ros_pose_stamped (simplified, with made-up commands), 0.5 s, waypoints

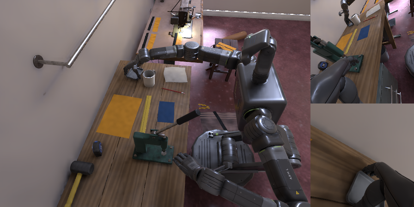R 773 -257 17, -1 0 -100, 97 -24 0, 96, tips 16 -12 123, 21 106 124, 4 106 126, -13 107 122, -27 103 103. L 337 392 74, 0 0 -100, -61 79 0, 96, tips 15 31 112, 22 -124 112, 4 -124 113, -13 -125 110, -29 -120 89. Camera 432 693 932, 12 -61 -78, -99 -16 -2
right_pose: {position: {x: 0.7725, y: -0.2570, z: 0.0171}, orientation: {x: -0.787, y: -0.616, z: 0.004, w: 0.000}}
right_gripper: {position: 0.0960}
right_thumb: {thumb_x: 0.0156, thumb_y: -0.0125, thumb_z: 0.1230}
right_index: {index_x: 0.0212, index_y: 0.1059, index_z: 0.1241}
right_middle: {middle_x: 0.0040, middle_y: 0.1062, middle_z: 0.1256}
right_ring: {ring_x: -0.0126, ring_y: 0.1066, ring_z: 0.1217}
right_little: {little_x: -0.0275, little_y: 0.1033, little_z: 0.1028}
left_pose: {position: {x: 0.3370, y: 0.3921, z: 0.0740}, orientation: {x: -0.324, y: 0.946, z: -0.001, w: 0.001}}
left_gripper: {position: 0.0960}
left_thumb: {thumb_x: 0.0151, thumb_y: 0.0311, thumb_z: 0.1124}
left_index: {index_x: 0.0215, index_y: -0.1238, index_z: 0.1123}
left_middle: {middle_x: 0.0040, middle_y: -0.1245, middle_z: 0.1133}
left_ring: {ring_x: -0.0127, ring_y: -0.1249, ring_z: 0.1099}
left_little: {little_x: -0.0291, little_y: -0.1202, little_z: 0.0892}

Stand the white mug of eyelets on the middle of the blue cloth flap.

right_pose: {position: {x: 0.7724, y: -0.2568, z: 0.0456}, orientation: {x: -0.785, y: -0.620, z: 0.004, w: 0.000}}
right_thumb: {thumb_x: 0.0147, thumb_y: -0.0125, thumb_z: 0.1230}
right_index: {index_x: 0.0211, index_y: 0.1059, index_z: 0.1244}
right_middle: {middle_x: 0.0041, middle_y: 0.1064, middle_z: 0.1256}
right_ring: {ring_x: -0.0125, ring_y: 0.1066, ring_z: 0.1217}
right_little: {little_x: -0.0278, little_y: 0.1044, little_z: 0.1028}
left_pose: {position: {x: 0.3371, y: 0.3922, z: 0.0741}, orientation: {x: -0.324, y: 0.946, z: -0.001, w: 0.001}}
left_thumb: {thumb_x: 0.0151, thumb_y: 0.0313, thumb_z: 0.1123}
left_middle: {middle_x: 0.0041, middle_y: -0.1236, middle_z: 0.1132}
left_ring: {ring_x: -0.0126, ring_y: -0.1249, ring_z: 0.1099}
left_little: {little_x: -0.0289, little_y: -0.1202, little_z: 0.0891}
